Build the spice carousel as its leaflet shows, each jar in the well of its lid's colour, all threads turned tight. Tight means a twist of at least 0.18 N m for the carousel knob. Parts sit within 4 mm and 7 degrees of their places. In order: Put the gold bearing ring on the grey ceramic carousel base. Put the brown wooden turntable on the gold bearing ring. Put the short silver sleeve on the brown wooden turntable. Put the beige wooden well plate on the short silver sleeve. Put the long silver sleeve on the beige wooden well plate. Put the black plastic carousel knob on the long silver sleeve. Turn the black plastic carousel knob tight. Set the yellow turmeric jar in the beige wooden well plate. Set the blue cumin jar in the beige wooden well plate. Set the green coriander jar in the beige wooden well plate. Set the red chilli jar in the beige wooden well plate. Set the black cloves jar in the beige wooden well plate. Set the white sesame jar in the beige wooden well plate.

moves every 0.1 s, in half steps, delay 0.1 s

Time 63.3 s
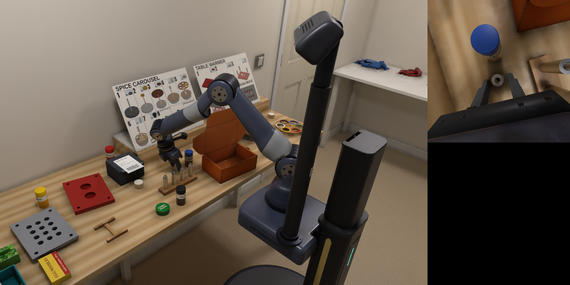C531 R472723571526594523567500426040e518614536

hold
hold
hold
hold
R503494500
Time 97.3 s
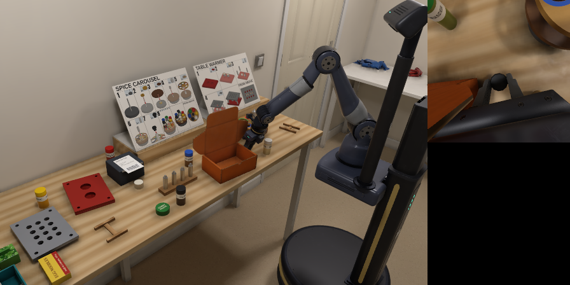C531 R554721611475594524570500571036e623601595

R530460519
R541450528
R547440539500502500500
R549430547500504500500
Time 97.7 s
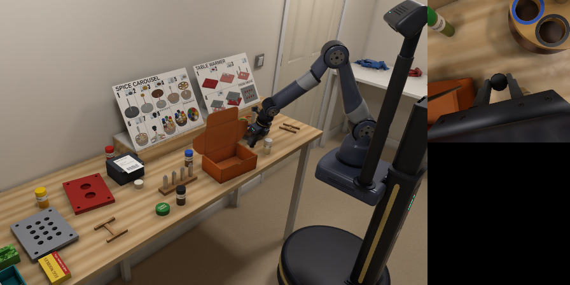C531 R561712616475594524571501571036e631595596

R544424557
R537422563502504499500
R528420571
R517420578500504500500
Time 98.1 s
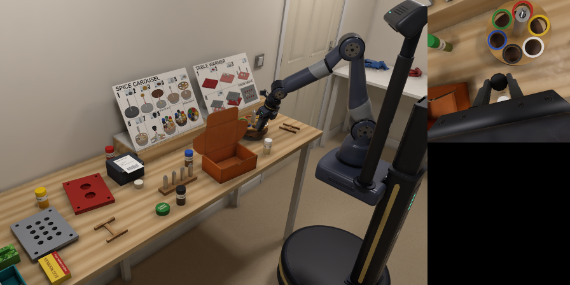C531 R569697627476594524572501569036e646588599

R507426581
R497430588502502499500
R486446581502502499500
R480470568
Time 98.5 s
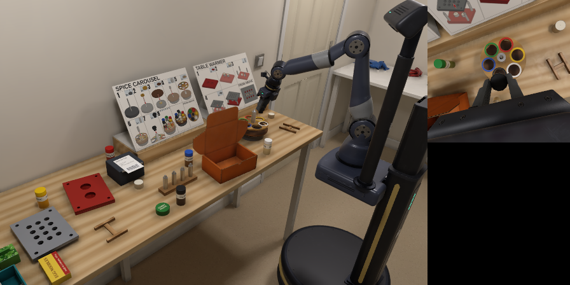C531 R570679647477594525574500568036e653586602

R484488546
R493494519
hold
R502498499
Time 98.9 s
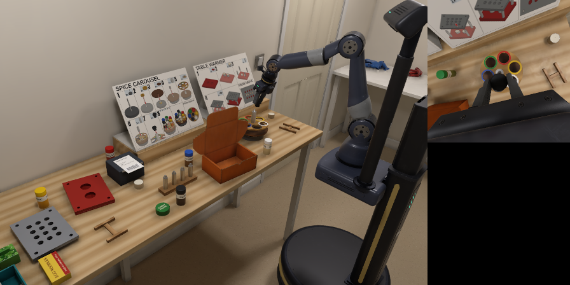C531 R567677655477594525574500567036e650588606

hold
hold
R503500500
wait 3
R492512512497500500500
R483524523
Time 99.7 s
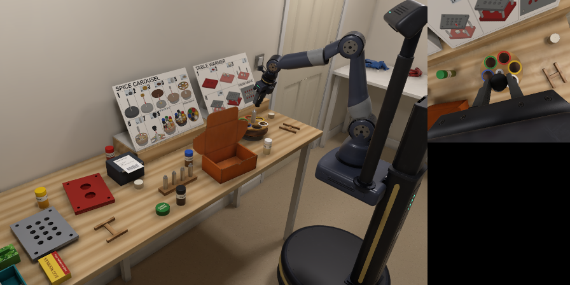C531 R567677655477594525574500567036e650588606

R489524518
R498514507
R503510500
R503508500
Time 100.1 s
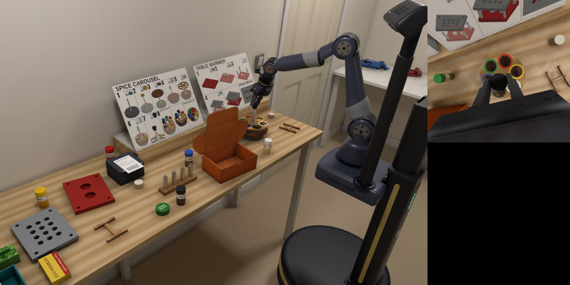C531 R564681658477594524574501567036e645590609

R503508500
R503508500
R503508500
R503506500
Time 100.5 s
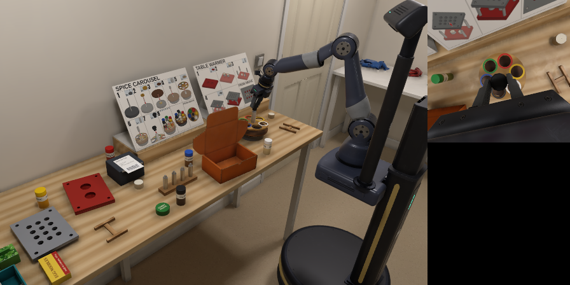C531 R565684658477594524574501567036e645590609

hold
hold
hold
R503500500500500500514
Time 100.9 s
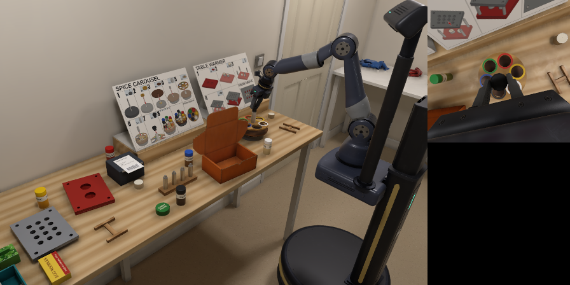C531 R565685658477594524574501567036e644590609

hold
hold
hold
R502498499497500497500
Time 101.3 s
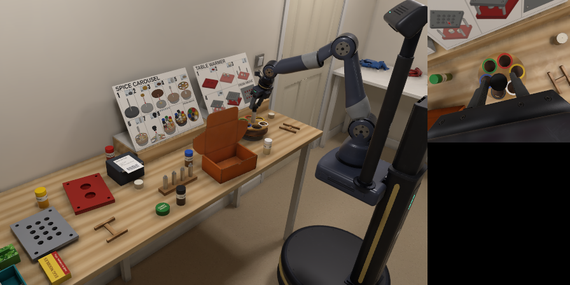C531 R565685658477594524574501567050e644590609

R502500499491500492500
R503500500485500486500
R504502499481500485500
R503502497479500482500
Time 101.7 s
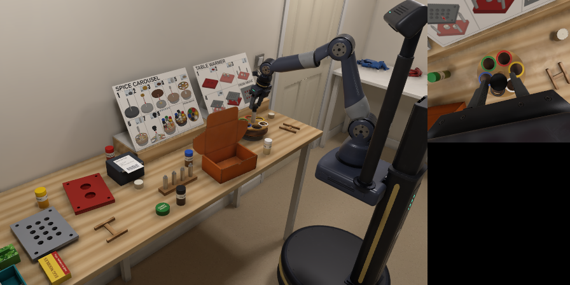C531 R565685658485597517574500567050e642592611

R503502497477500480500
R503502497480500483500
R504500499487500488500
R503498500492500491500
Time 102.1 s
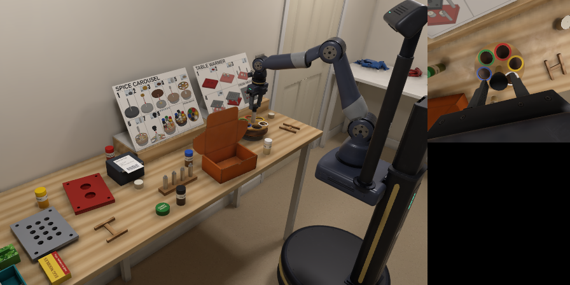C531 R565686658497600503574501567050e635597617

hold
hold
hold
R503498500498500501475
hold
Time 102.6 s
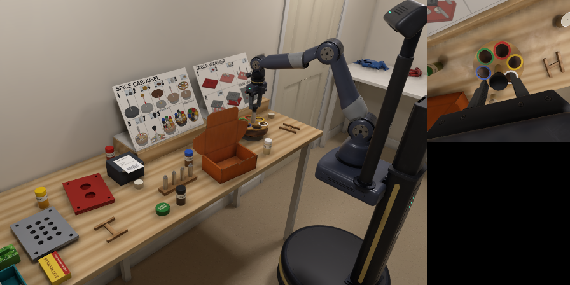C531 R565685658501600499574500567050e633599618

hold
hold
hold
hold
R503500500502524499500
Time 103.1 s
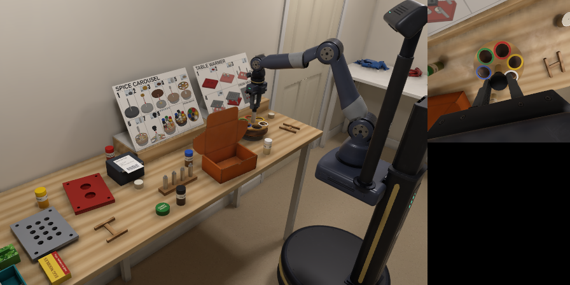C531 R565685658500600498574501567036e633599618

R503500500502568499500
R503500500502598499500
R503500500503608497500
R503500500503610497500
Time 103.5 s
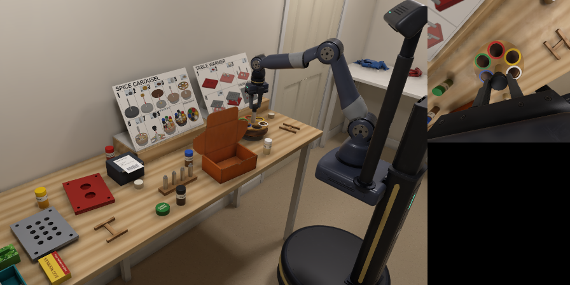C531 R565685658500600498595501530036e633598618

R503500500503606497500
R503500500500606497500
R502500499500608497500
R502500499500606497500
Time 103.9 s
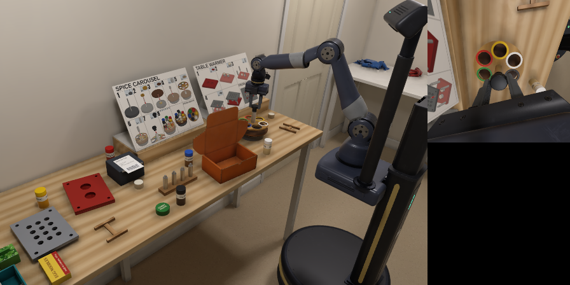C531 R565685658499600499591500459036e634598618

R502500499500606497500
R503500500502608499500
R503500500502610499500
R503500500500606500500
